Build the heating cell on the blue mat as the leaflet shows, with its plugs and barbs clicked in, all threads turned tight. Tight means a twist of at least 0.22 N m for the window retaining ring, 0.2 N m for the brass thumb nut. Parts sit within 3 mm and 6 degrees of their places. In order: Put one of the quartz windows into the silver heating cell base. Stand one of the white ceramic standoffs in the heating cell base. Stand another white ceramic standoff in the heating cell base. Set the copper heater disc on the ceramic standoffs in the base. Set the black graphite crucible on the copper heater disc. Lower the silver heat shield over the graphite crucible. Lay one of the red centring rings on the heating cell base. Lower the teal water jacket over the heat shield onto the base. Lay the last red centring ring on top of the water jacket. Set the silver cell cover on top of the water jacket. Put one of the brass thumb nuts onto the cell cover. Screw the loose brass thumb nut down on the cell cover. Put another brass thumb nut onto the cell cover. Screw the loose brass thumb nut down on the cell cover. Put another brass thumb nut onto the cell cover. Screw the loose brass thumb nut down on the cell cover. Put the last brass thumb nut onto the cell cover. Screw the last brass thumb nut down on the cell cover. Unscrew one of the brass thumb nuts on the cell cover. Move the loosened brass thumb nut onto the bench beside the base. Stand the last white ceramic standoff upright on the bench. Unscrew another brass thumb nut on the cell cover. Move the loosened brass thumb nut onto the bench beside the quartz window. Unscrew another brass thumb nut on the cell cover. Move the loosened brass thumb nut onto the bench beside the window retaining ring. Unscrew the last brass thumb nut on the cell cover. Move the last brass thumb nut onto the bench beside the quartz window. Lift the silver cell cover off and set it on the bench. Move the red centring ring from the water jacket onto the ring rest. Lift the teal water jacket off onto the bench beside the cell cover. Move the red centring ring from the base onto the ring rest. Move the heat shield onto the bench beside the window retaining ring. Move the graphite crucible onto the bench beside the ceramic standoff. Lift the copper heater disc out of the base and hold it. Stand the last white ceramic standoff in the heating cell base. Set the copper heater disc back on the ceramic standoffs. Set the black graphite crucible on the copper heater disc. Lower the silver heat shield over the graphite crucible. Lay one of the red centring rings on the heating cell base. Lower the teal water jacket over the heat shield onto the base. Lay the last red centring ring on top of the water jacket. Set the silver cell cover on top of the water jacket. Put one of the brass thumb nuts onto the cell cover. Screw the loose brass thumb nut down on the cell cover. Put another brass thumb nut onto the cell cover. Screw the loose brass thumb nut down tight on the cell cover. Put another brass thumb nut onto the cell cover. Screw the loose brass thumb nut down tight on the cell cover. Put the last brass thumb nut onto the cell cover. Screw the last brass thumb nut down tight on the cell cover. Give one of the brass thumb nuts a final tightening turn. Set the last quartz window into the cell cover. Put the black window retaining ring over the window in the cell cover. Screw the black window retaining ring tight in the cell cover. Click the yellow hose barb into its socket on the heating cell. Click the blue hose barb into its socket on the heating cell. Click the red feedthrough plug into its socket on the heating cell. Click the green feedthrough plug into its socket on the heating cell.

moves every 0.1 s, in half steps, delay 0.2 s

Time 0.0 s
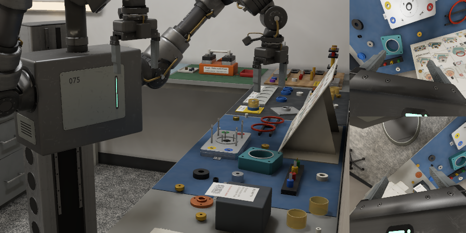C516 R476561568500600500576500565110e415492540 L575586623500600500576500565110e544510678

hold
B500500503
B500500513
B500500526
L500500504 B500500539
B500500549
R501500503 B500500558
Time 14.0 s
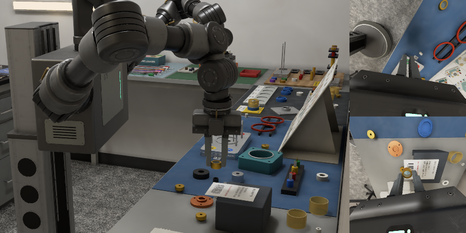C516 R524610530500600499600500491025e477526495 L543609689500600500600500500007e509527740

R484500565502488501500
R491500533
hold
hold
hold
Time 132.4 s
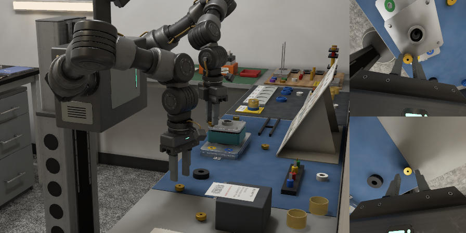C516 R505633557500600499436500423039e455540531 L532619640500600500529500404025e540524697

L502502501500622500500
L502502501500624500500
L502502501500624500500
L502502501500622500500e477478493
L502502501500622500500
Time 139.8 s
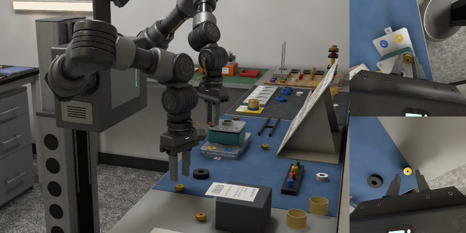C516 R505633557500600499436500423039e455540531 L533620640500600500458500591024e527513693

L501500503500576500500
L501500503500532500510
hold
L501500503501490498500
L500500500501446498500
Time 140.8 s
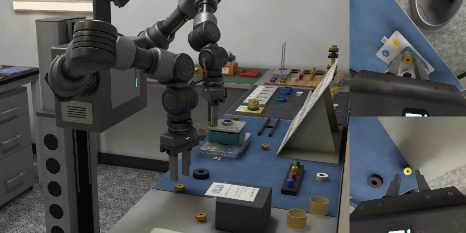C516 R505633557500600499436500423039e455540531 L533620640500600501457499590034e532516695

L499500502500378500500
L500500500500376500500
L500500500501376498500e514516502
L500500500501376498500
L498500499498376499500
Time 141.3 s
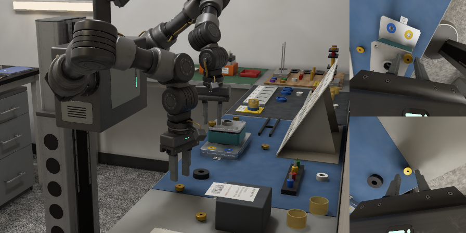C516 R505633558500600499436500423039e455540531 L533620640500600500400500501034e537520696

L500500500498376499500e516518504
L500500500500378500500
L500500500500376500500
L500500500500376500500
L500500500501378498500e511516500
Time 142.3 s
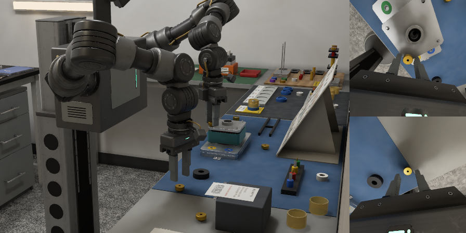C516 R505633557500600499436500423039e455540531 L532620640500600500561500421034e544531698

L498500499498378499500e497496501
L500500500501376498500
L499500502500386500487
L500500500500424500500
L500500500500468500500
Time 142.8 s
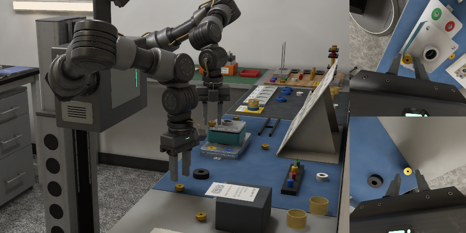C516 R505633558500600499436500423039e455540531 L533620640500600501598499520034e546533697

hold
hold
L502500501500500500495
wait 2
L502500501500550500500e491486501
L502500501500600500500
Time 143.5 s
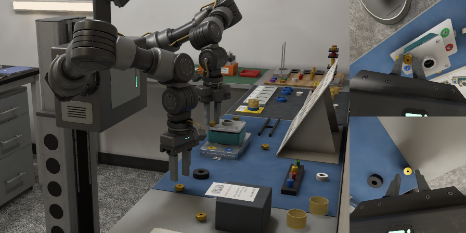C516 R505633558500600499436500423039e455540531 L532620640500600501591500543025e546534697

L502500501500624500500
L502500501500624500500e486478498
L502500501500622500500
L502500501500622500500
L502500501500622500500
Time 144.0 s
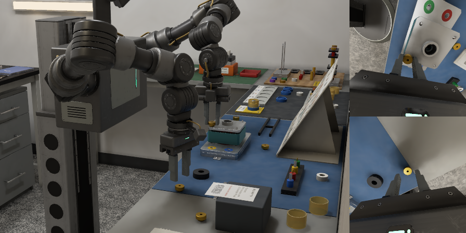C516 R505633558500600499436500423039e455540531 L532620640500600500589500455024e543529697

L502500501500622500500e482476497
L502500501500622500500
L502500501501624498500
L502500501501624498500
L502500501500624500500e480478496
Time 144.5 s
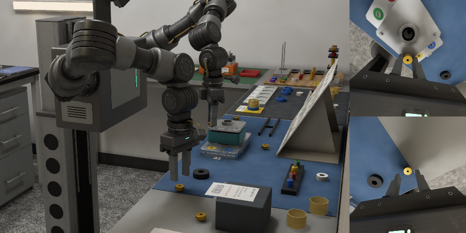C516 R505633558500600499436500423039e455540531 L532620640500600500499500400024e539524697

L502500501500622500500
L501500503500622500500
L501500503500624500500e479478493
L501500503502624501500
L501500503502622501500
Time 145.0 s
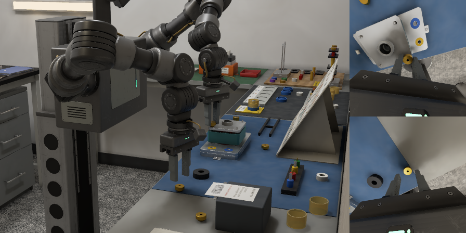C516 R505633557500600499436500423039e455540531 L533620640500600500410500457024e535519696

L501500503500622500500
L501500503500622500500e475482492
L501500503500624500500
L501500503503622499500
L502500501503624499500e490494492
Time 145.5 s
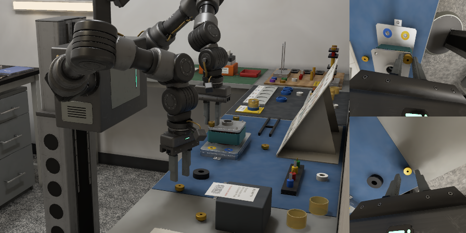C516 R505633558500600499436500423039e455540531 L532620640500600500422500562024e529514694

L502500501502624501500
L502500501499614502500
L501500503500574500500
L501500503501532498510
L501500503501506498500
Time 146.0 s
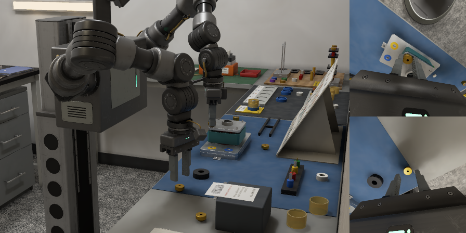C516 R505633558500600499436500423039e455540531 L532620640500600500516500599024e527512693

L502500501500490500500
L500500500500452500500
L500500500500412500500
L498500499500392500500
L500500500500388500500e517514505
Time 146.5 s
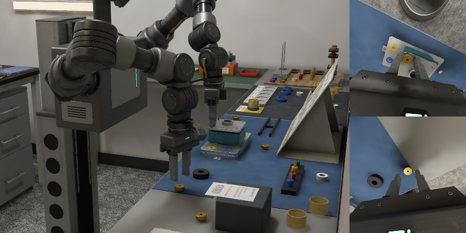C516 R505633558500600499436500423039e455540531 L533620640501600500500500600034e528513694

L500500500500388500500
L498500499498388499500
L499500502498388499500
L499500502500390500500e514512503
L500500500500388500500
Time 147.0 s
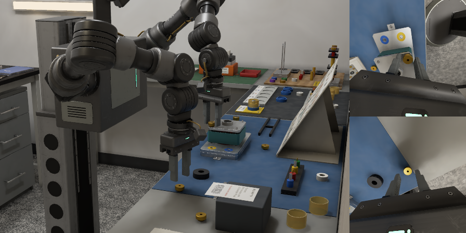C516 R505633557500600499436500423039e455540531 L533620640500600500415500552034e534518696

L500500500501388498500
L500500500501388498500
L500500500500394500487
L500500500500432500500
L500500500500472500500
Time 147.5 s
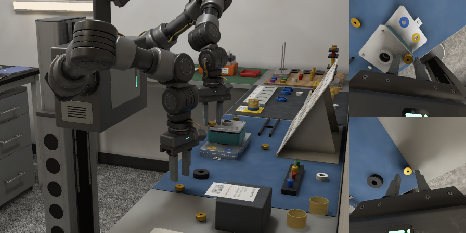C516 R505633557500600499436500423039e455540531 L533620640501600501411501455034e538522696

hold
hold
L502500501500500500495
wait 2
L502500501500544500500e487486499
L502500501500590500500
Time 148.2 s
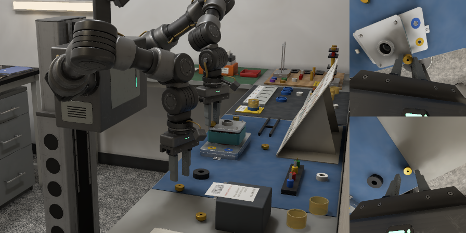C516 R505633557500600499436500423039e455540531 L532620640500600501423500437025e539523697

L502500501500610500500
L502500501500612500500
L502500501500612500500
L502500501500604500500e481480494
L502500501500580500500
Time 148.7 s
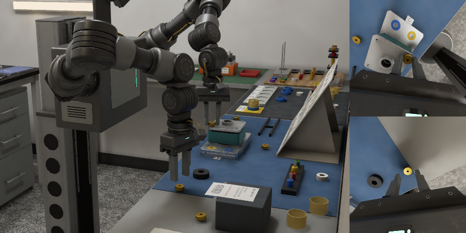C516 R505633558500600499436500423039e455540531 L533620640500600501403500523025e535519696

L502498501500554500500
L502498501500540500500
L502498501500536500500
L502498501500536500500
L502498501500540500500
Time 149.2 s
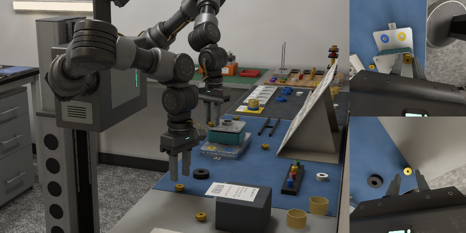C516 R505633558500600499436500423039e455540531 L533620640500600500428500569025e532516695

L502498501500566500500
L502498501500592500500e477484493
L502498501500606500500
L501498503501602498500
L501498503501564498500
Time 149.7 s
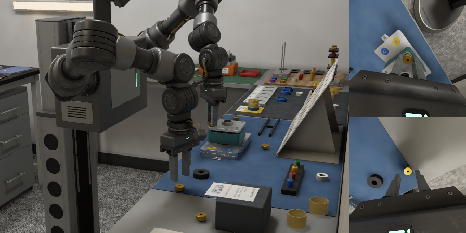C516 R505633557500600499436500423039e455540531 L533620640500600500486500599025e529514694

L501498503502524501500
hold
hold
R499518502
R499534502
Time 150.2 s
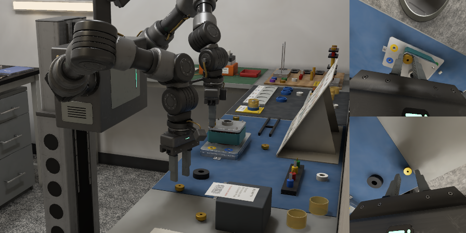C516 R505633557500600499436500423039e455540531 L533620640500600500516500599025e527513693

R499536502
R499528502e506526492
R499518502e502526490
R499510502502500501483e499520491 L501498503501500498510
hold
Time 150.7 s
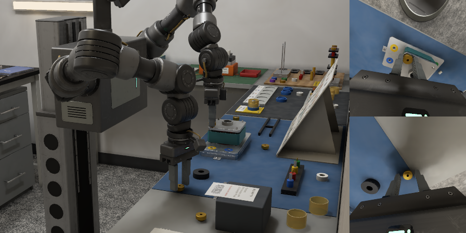C516 R505641558500600500436500423039e457546529 L533620640500600500516500599025e527513693

hold
hold
R500496500498500499495 L500496500500498500500
R500476500 L503478499500494500500
R500450500 L507460499500484500504
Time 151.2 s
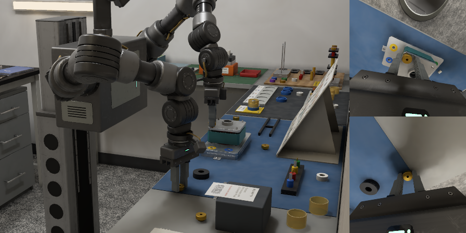C516 R505641558500600500436500423025e457547528 L533620640500600501515499599035e527512693

R499424502 L519460501500456500500
R499410502 L532470502500428500500
R502422501 L542484502500414500500
R502448501 L547496502500412500500
R500474500 L549500501500410500500
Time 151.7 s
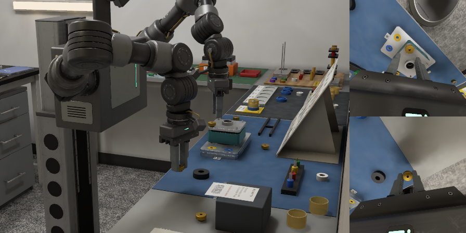C516 R505623558500600499436500423025e453537530 L539612640500600501470499595039e528511697

L548500500499410497500e520518504
L548500500499410497500
L549500501501410498500
L549500501500410500500
L549500501498410499500
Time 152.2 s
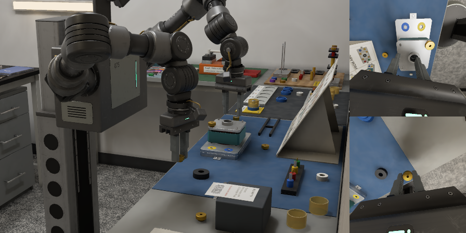C516 R505620558500600500436500423025e452536531 L552612641500600501409500542039e535517698

L549500503498412499500
L549500503501410498500
L548502500501410498500
L548508500501410498500
L545514501500410500500
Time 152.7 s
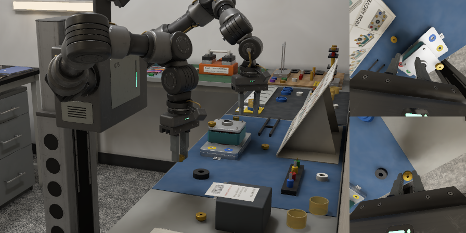C516 R505620558500600499436500423025e452536531 L565612641500600501408500462039e541525698

L542520502500410500500
L539528501499410497500
L532538500499414497500
L523554501500438500500
L519568501500462500500e518546492
